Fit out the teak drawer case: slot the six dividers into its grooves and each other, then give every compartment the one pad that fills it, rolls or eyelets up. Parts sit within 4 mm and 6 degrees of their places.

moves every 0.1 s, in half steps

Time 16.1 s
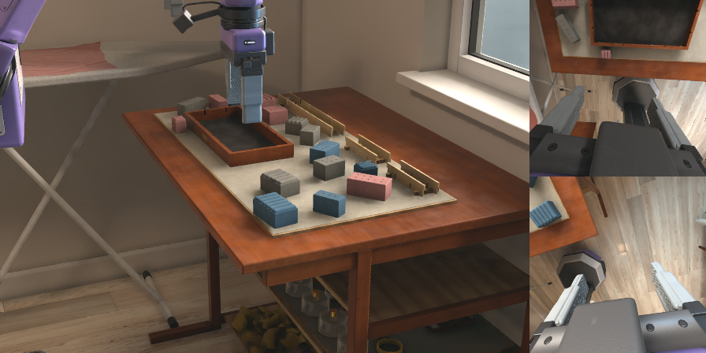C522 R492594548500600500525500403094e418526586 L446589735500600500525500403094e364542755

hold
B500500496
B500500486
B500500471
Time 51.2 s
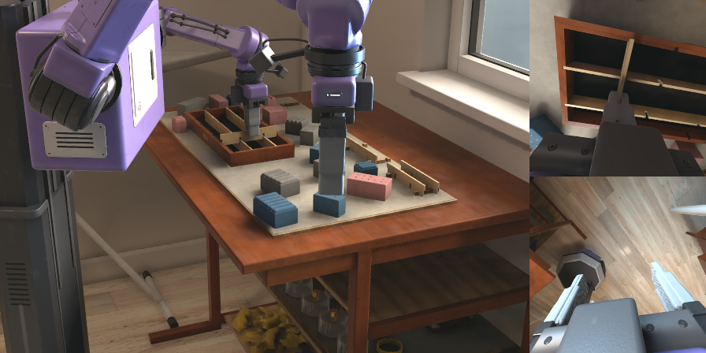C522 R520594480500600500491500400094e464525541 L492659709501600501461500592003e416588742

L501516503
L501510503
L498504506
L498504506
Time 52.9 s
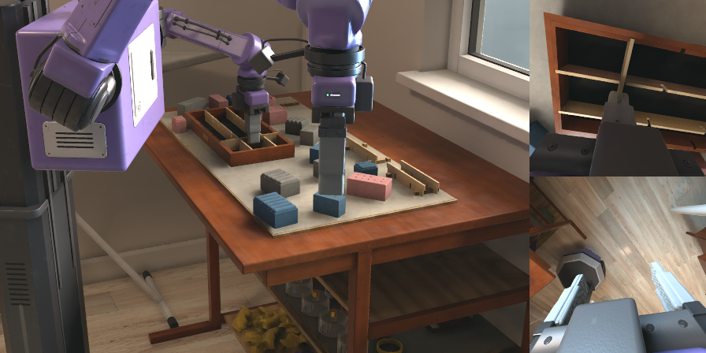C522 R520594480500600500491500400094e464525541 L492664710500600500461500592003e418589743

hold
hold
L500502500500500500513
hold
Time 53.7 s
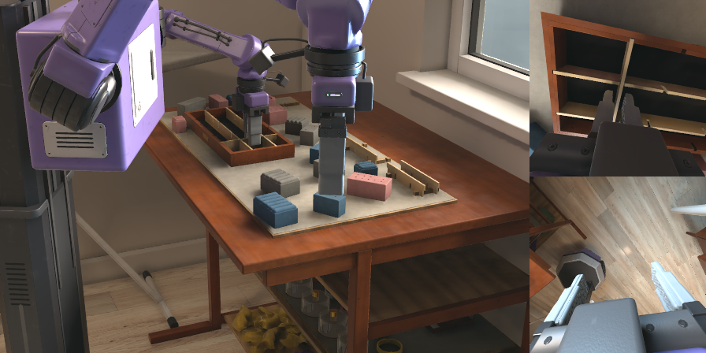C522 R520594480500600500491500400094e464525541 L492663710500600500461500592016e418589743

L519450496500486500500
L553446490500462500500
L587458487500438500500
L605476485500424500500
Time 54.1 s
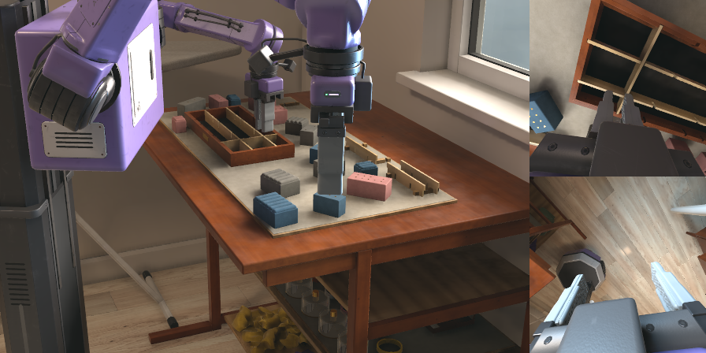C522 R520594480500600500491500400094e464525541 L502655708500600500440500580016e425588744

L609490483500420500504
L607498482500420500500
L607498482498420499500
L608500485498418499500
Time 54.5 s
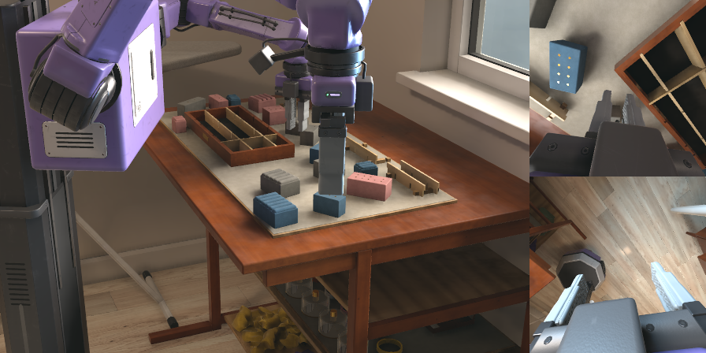C522 R520594480500600500491500400094e464525541 L521654705500600500409500542020e446587744

L609500483498418499500
L608500485501418498500e600500467
L608500485501420498500e596502464
L608502485501420498500e594502458
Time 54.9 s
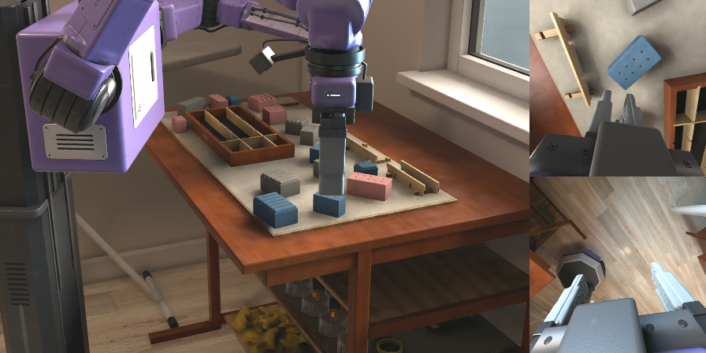C522 R520594480500600500491500400094e463526541 L541654703499600500400499493020e464586739

L594506487501430498500e582500459
L570516490501448498500e557502464
L542518495501468498500e533506477
L520514499499484497500
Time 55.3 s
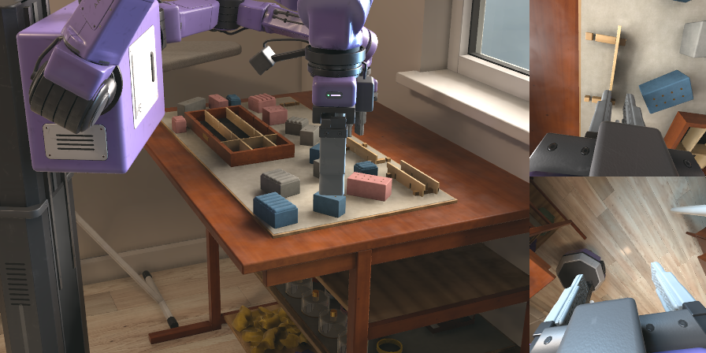C522 R520594480500600500491500400094e463526541 L553656701499600500407500463020e476587732

L507508500
L502504501500498500500
hold
hold
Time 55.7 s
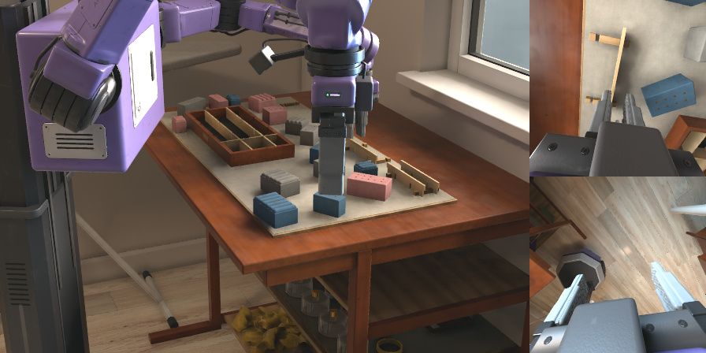C522 R520594480500600500491500400094e464525541 L553657701500600500408500461020e477587732

hold
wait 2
L512510489
L524524480
L524542480
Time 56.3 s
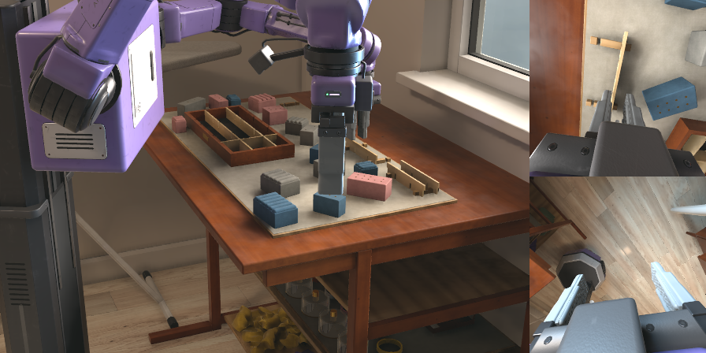C522 R520594480500600500491500400094e464525541 L555659699500600500408500461020e479588730

L512548489
L502538497
L499518502499500497500
hold
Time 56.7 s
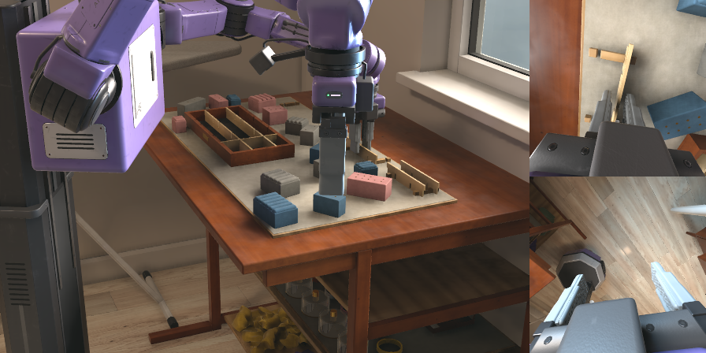C522 R520594480500600500491500400094e464525541 L557665698500600500408500461020e481589728

L498498499500500500480
L501498498500500500500
L501500498
L500500500
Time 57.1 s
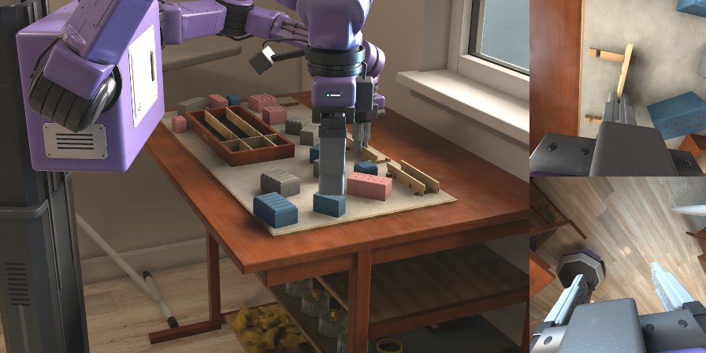C522 R520594480500600500491500400094e464525541 L556665698500600500408500461003e481589728

hold
hold
L499474502500498500500
L491450503500494500500
L462426513500476500500
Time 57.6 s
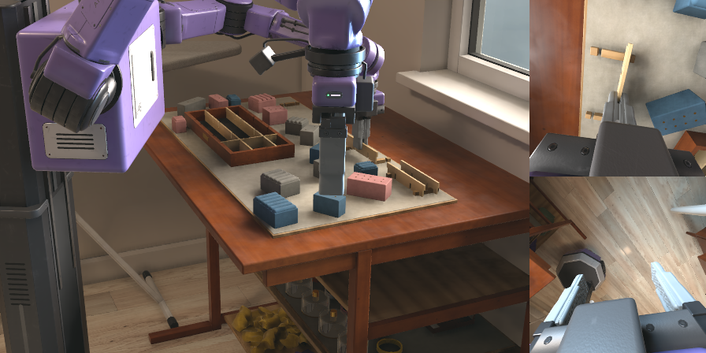C522 R520594480500600500491500400094e464525541 L556662698500600500408500460003e480588729

L425428524500454500500
L393442535499434502500
L375464540499424502500
L368484543499420502500
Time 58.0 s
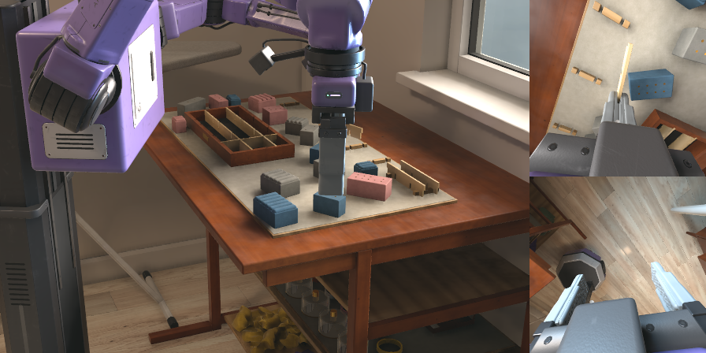C522 R520594480500600500491500400094e464525541 L540651703501600500427501432003e464585739

L369494541501418503500
L369498541499418504500
L371500542499418504500e365518519
L369502541499418502500e356510507
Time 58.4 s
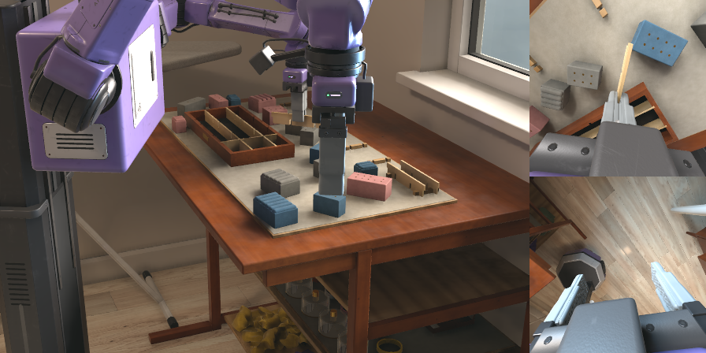C522 R520594480500600500491500400094e464525541 L518650710501600500468500405003e441588745

L371502542499418502500e354506494
L368502543501418503500
L375502540501422503500
L397510533501436503500
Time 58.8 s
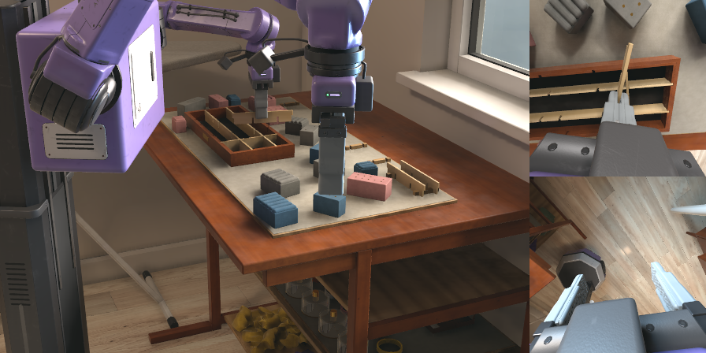C522 R520594480500600500491500400094e463525541 L495650717501600500517500401003e414589742

L428518523499454502500
L458518515499474502500
L480514508500486500500
hold
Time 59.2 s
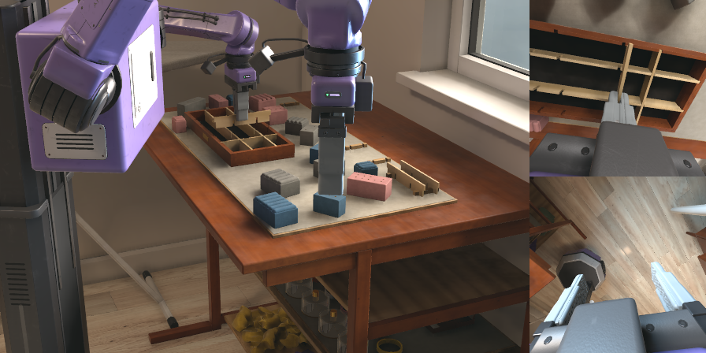C522 R520594480500600500491500400094e463525541 L485653721501600500538500407003e403589737

hold
hold
L498514499503500495500
L498526499504500491500
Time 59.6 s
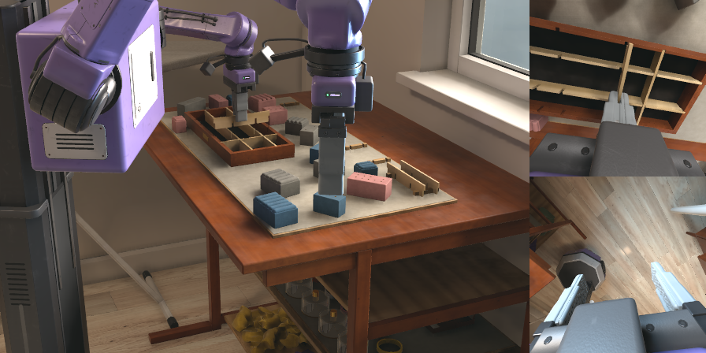C522 R520594480500600500491500400094e463525541 L485653721501600500539500408003e402589737

L496526499504500491500
L494516498
L496510499500500500500
L500512500498500506500
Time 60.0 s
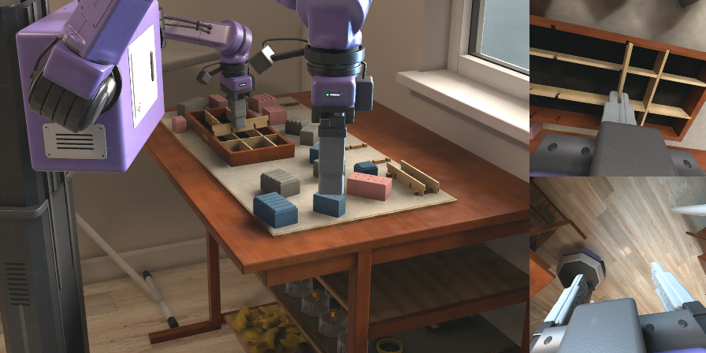C522 R520594480500600500491500400094e463525541 L484657721505600502539500408003e400590736

L500518500496500509500
L500520500496500509500
L499516502
L499510504
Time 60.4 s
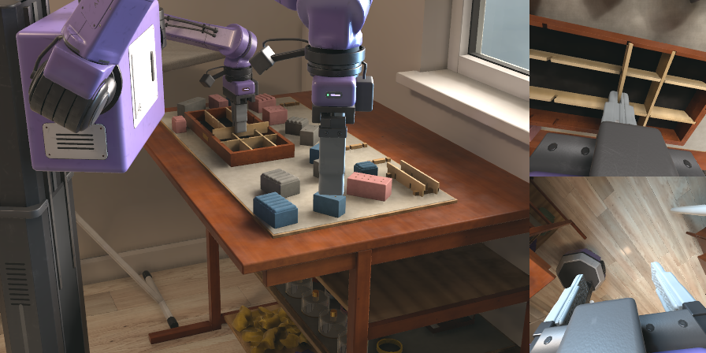C522 R520594480500600500491500400094e463525541 L484660721500600500539500408003e403590737

L498504506
L498502506
L498502503
hold
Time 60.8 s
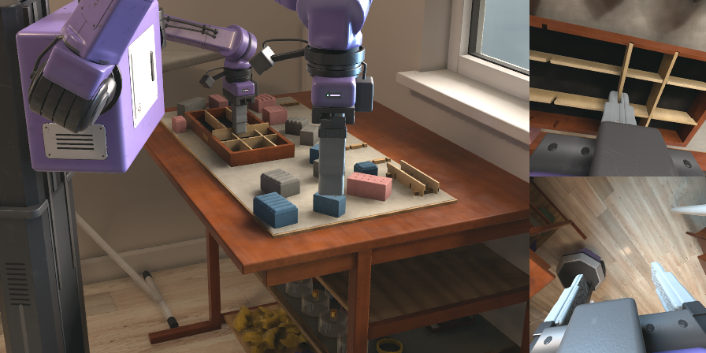C522 R520594480500600500491500400094e463525541 L484661721500600500538500408003e403590737

L500504500
L502504497
L502504494
L503504492
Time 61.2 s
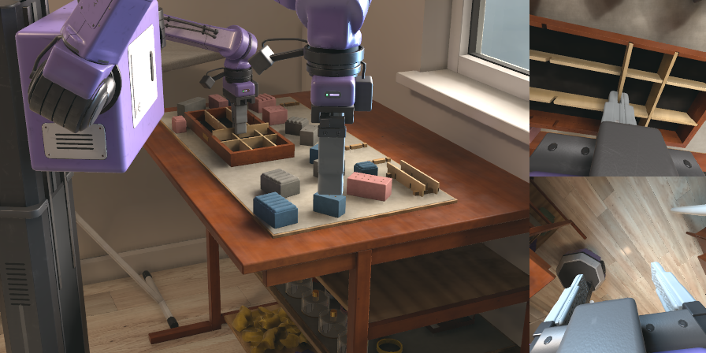C522 R520594480500600500491500400094e464525541 L484661721500600500539500408003e404590738

hold
L502502497
L501506498
L499510502
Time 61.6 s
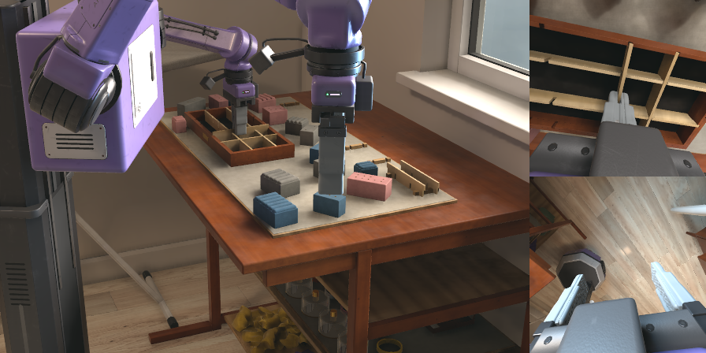C522 R520594480500600500491500400094e464525541 L484662721500600500539500408003e404590738

L499514502
L499514502
Le498510499
hold
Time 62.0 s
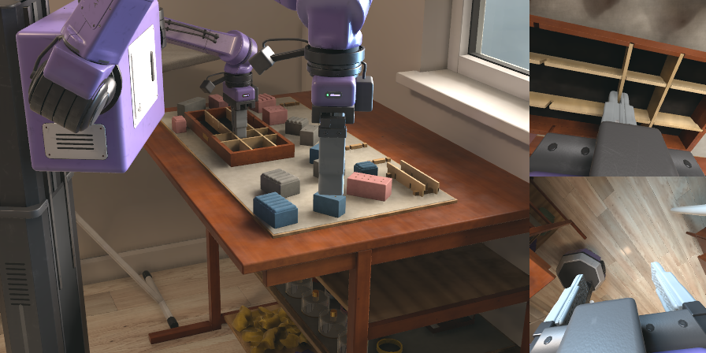C522 R520594480500600500491500400094e463525541 L484664721500600500539500408003e404590738

hold
hold
L500502500500500500513
hold
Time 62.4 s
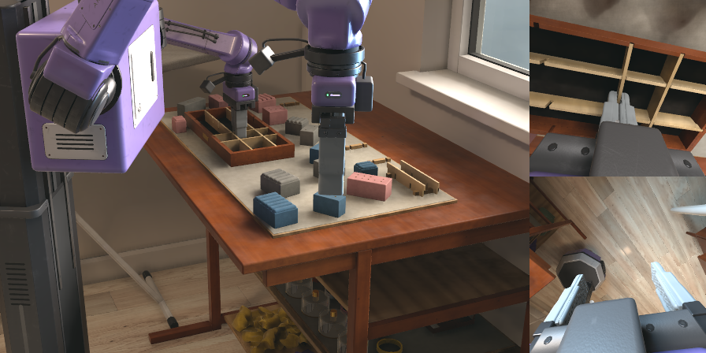C522 R520594480500600500491500400094e463525541 L484664721500600500539500408016e404591737

hold
hold
L500496500
L500476500
L506456495500504500500
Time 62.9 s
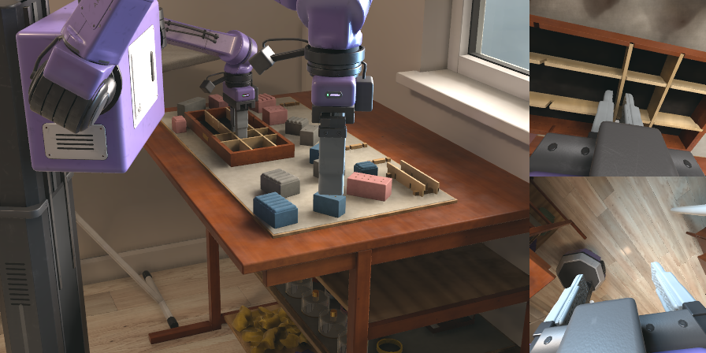C522 R520594480500600500491500400094e463525541 L484663721500600500539500408016e403591737

L537446472500518500500
L572450445500536500500
L603468421500552500500
L616484413500560500504
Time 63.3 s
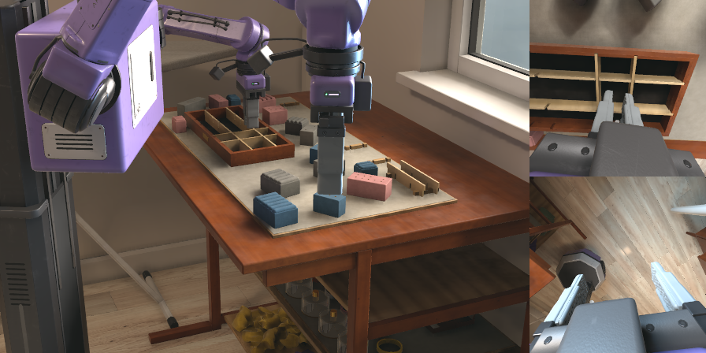C522 R520594480500600500491500400094e463525541 L494654713500600500522500402016e416589742

L621496409500562500500
L620498408500562500500
L621500406500562500500
L621500406498562499500
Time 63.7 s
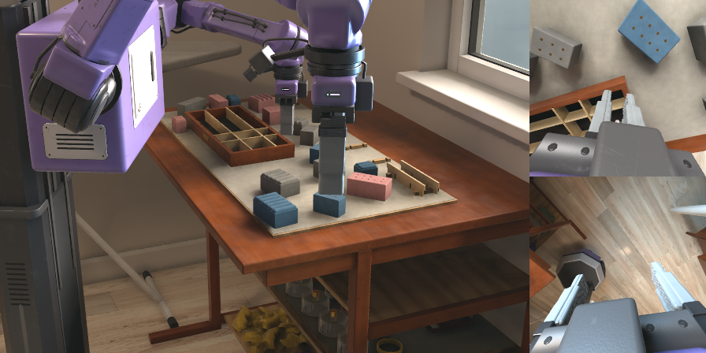C522 R520594480500600500491500400094e463525541 L516654697499600500484500401020e447587744

L623500407498562499500
L623500407499562497500
L621500409499562497500
L621500409499562497500e624500416
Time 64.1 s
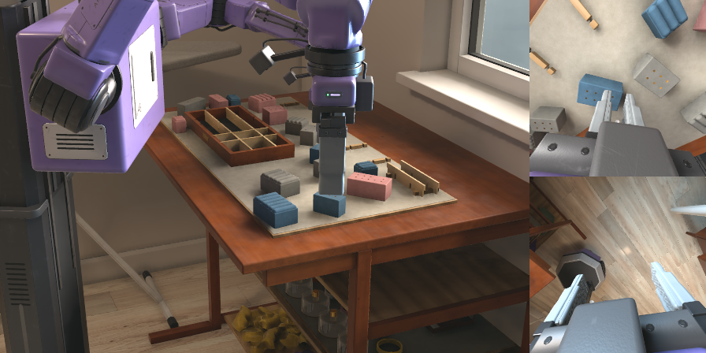C522 R520594480500600500491500400094e463525541 L537654681499600500448500415020e474584734

L621500409499562497500
L621500409499562497500
L621502409499562497500
Re501500498 L616502413499560497500e583520380
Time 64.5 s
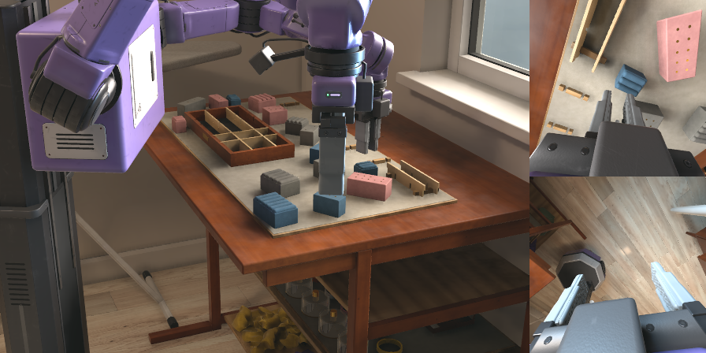C522 R520594480500600500491500400094e463525541 L559654665499600500420500440020e494585715

L590512433499546497500
L560520456499530497500
L530520482499516497500
L516512494
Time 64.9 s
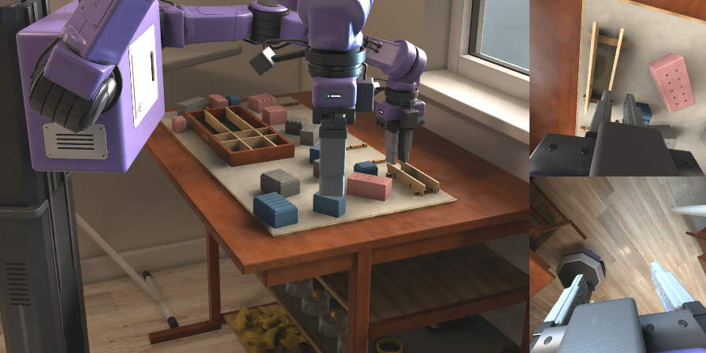C522 R520594480500600500491500400094e464525541 L571656655499600500408500460020e502589700

hold
hold
hold
hold
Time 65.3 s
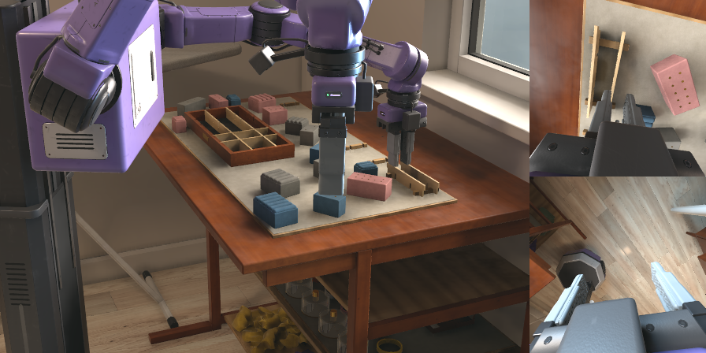C522 R520594480500600500491500400094e464525541 L572657655500600500408500461020e502589700

hold
hold
L500500500
L505508496
L517520490500502500500
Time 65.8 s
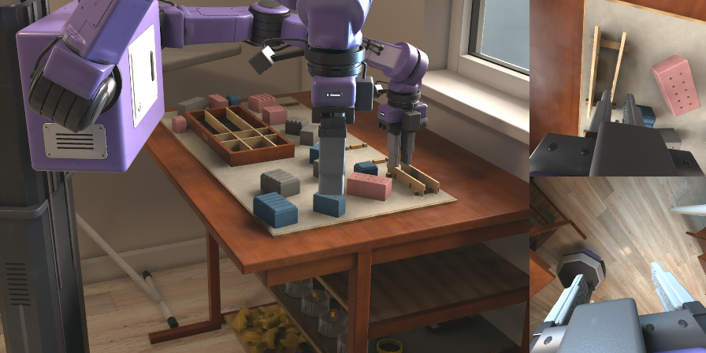C522 R520594480500600500491500400094e464525541 L573658655500600500408500461020e502589699

L521534488
L516546491
L505542496
L500526500
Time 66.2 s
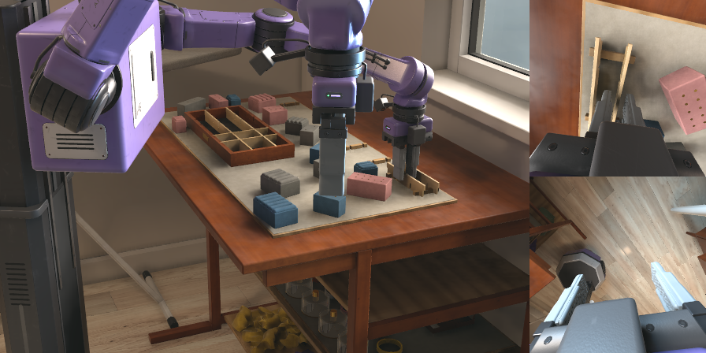C522 R520594480500600500491500400094e464525541 L575665653500600500408500462020e504593694

hold
hold
L500500500500500500480
hold
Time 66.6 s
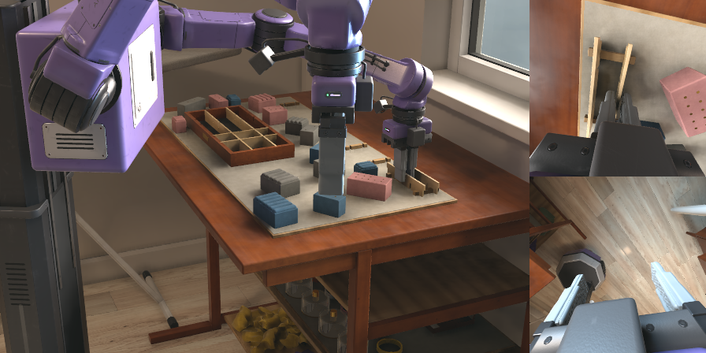C522 R520594480500600500491500400094e464525541 L575665653500600500408500462003e504593694

hold
hold
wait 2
L500480500
L495460504500498500500e498488513
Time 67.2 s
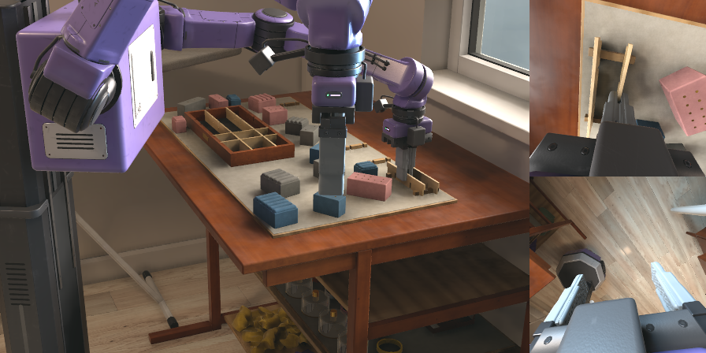C522 R520594480500600500491500400094e464525541 L575664653500600500408500462003e504593694

L475434522500488500500e483472549
L450426544500478500500
L426434568500466500500
L409456583499460502500
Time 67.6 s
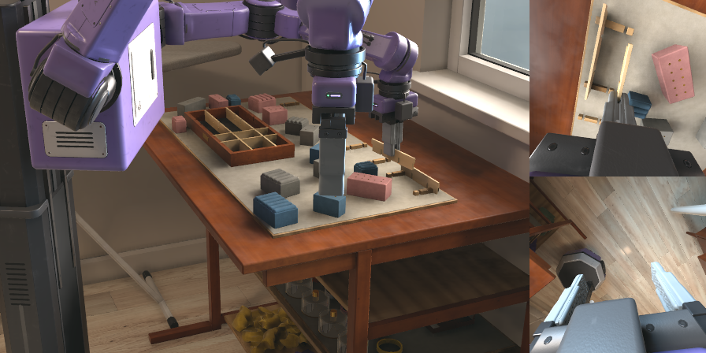C522 R520594480500600500491500400094e464525541 L567652661501600500414501449003e499587706

L400478591501456503500e423478612
L396490594501454503500e412490607
L396498594501452503500e403496598
L396498594499452502500e397500589
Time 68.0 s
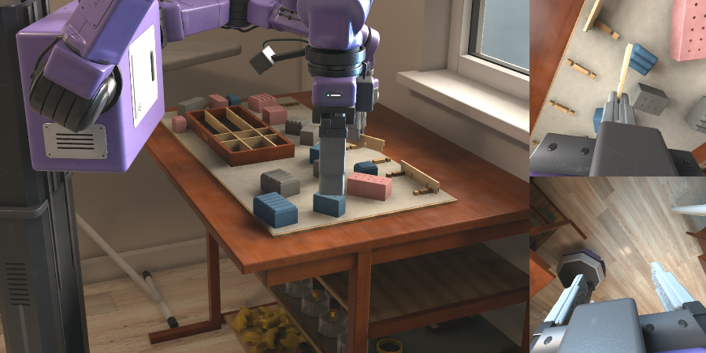C522 R520594480500600500491500400094e464525541 L549650677502600500432501427003e484584726

L395500592499452504500
L396500594499454504500
L395502595501454503500
L396502594499452502500
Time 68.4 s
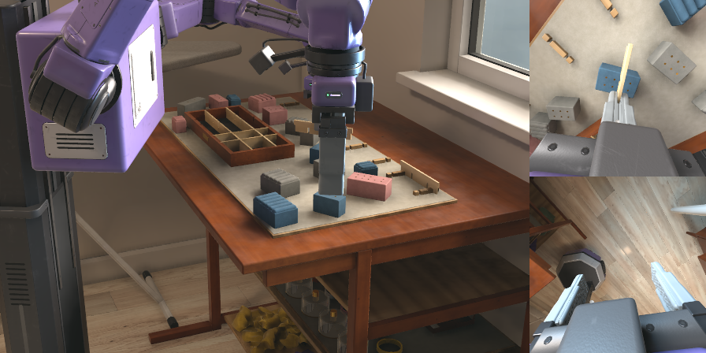C522 R520594480500600500491500400094e464525541 L530650694501600500455500411003e464585739

L395502592501452503500
L395502592501452503500
L396502594501454503500
L396502594502452501500
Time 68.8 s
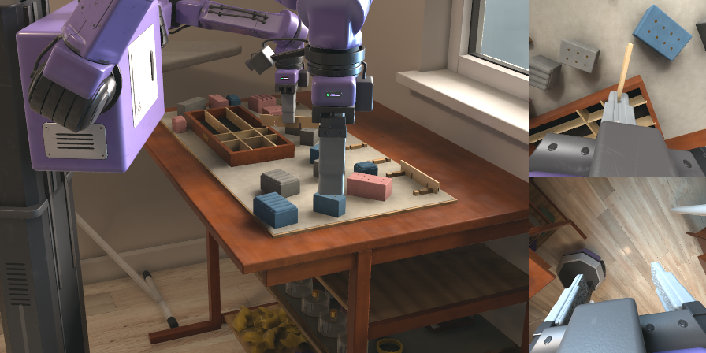C522 R520594480500600500491500400094e464525541 L512650710501600500482500402003e439588745

L396500594500452500500e354514489
L396500594500452500500
L395500595501454503500
L396500594501454503500
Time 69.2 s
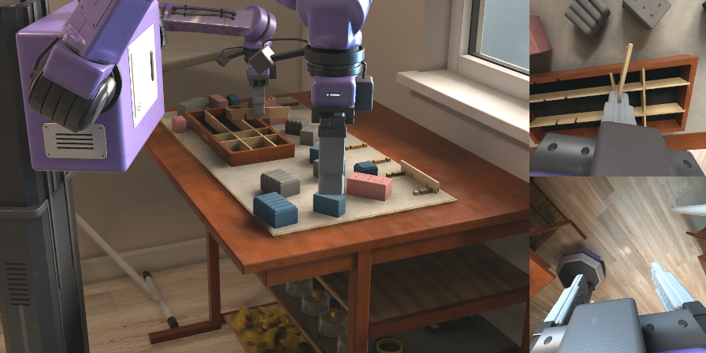C522 R520594480500600500491500400094e464525541 L494650726501600500511500401003e413591741

L396502594501454503500
L402504588500454500500
L423512569500466500500
L450518544502478501500e461510473
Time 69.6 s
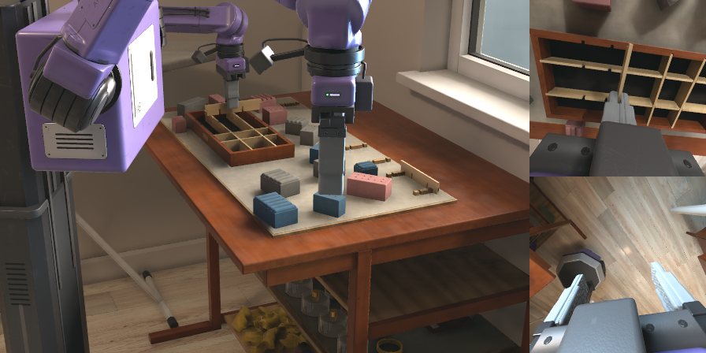C522 R520594480500600500491500400094e464525541 L478651740501600500535499406003e395592732

L475518522501488503500
L489512512
hold
hold
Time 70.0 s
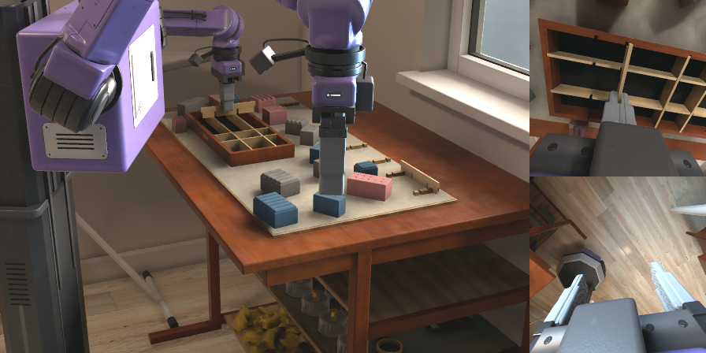C522 R520594480500600500491500400094e463525541 L476653742500600500539500408003e393593731

hold
hold
hold
L500514500502500494500
L498526499505500489500
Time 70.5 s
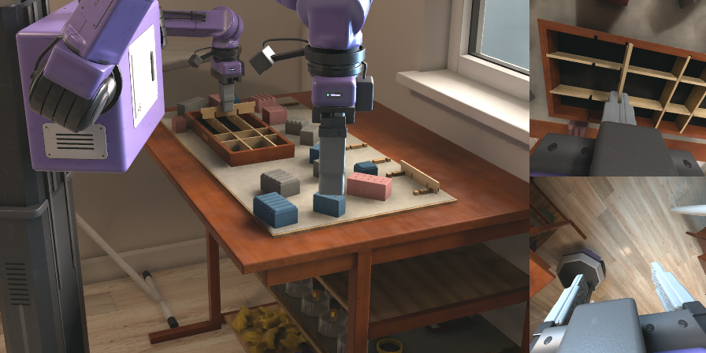C522 R520594480500600500491500400094e463525541 L476654742501600501539500408003e393593731

L497526498505500489500
L494516498
L497510498499500502500
L498514499498500506500
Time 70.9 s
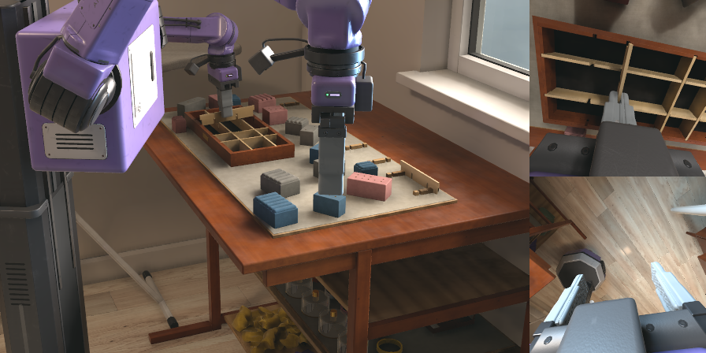C522 R520594480500600500491500400094e464525541 L475657742505600502539500408003e390596728

L500520500496500509500
L500526500495500507500
L500524500497500505500
L501512503
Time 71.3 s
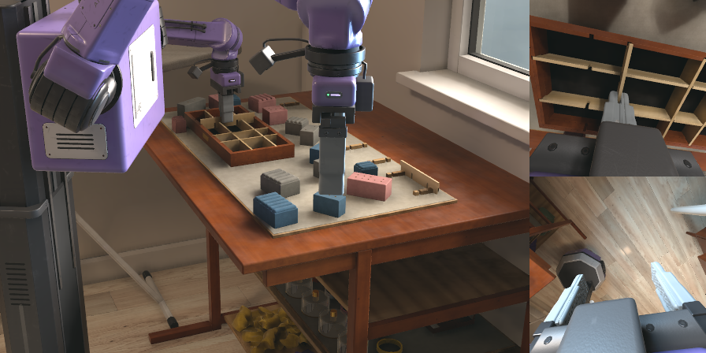C522 R520594480500600500491500400094e464525541 L475661742500600500539500408003e392595730

L498504503
L498504506
hold
L498506506
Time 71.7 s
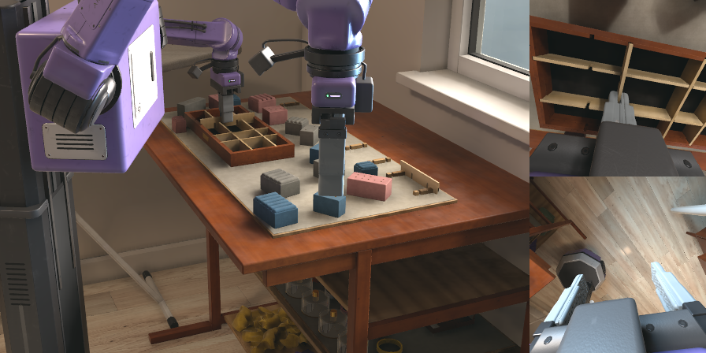C522 R520594480500600500491500400094e463525541 L475661742500600500539500408003e393595731

L499506502
L501506498
L502506497
L502508494
hold
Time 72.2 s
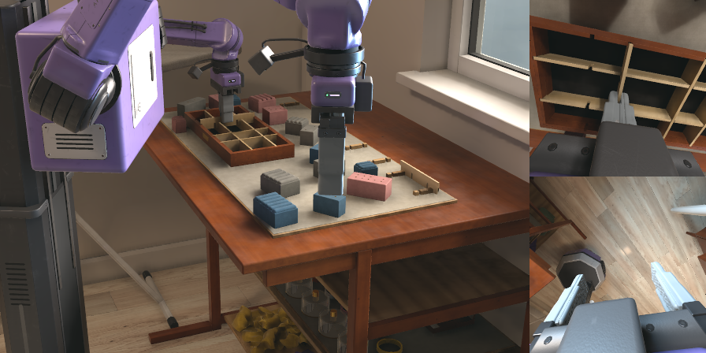C522 R520594480500600500491500400094e464525541 L475661742500600501539501408003e393595731

hold
L500512500
L499516502
L499522502e499514497
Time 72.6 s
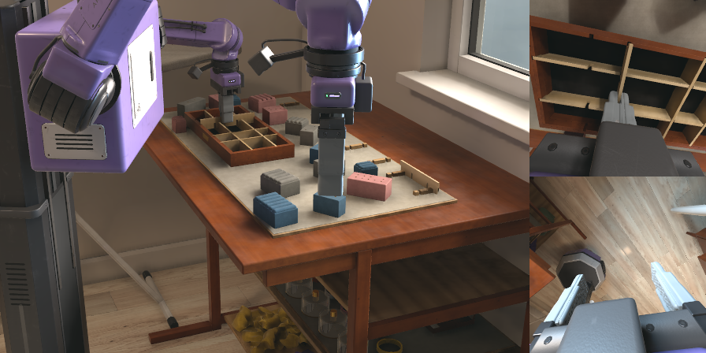C522 R520594480500600500491500400094e464525541 L475661742500600501539501408003e393595731

L499526502
L499528502
hold
hold
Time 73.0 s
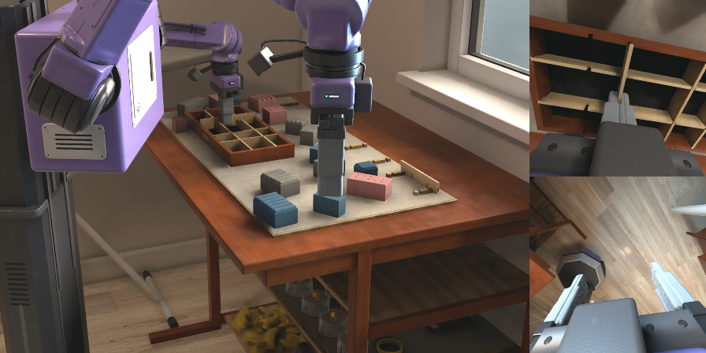C522 R520594479500600500491500400094e464525541 L475662742501600501539501408003e393596730

hold
L498512503499496502500
L498508503497492501500
L497508505497490501500
L497508505499492502500
